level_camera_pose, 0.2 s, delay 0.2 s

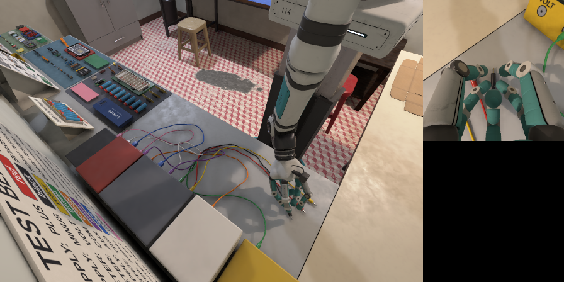R 230 628 215, 13 70 -70, -68 58 45, 26, tips 0 -29 147, 27 -9 146, 7 10 147, 12 -17 93, -12 -3 147. Base. Camera 669, -2 80 60, 100 3 0
R558657304513570430432558545026t500500500i500500500m500500500r500500500l500500500 B500500500

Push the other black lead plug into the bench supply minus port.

R558655308510566425435561545026m499500500l501500499
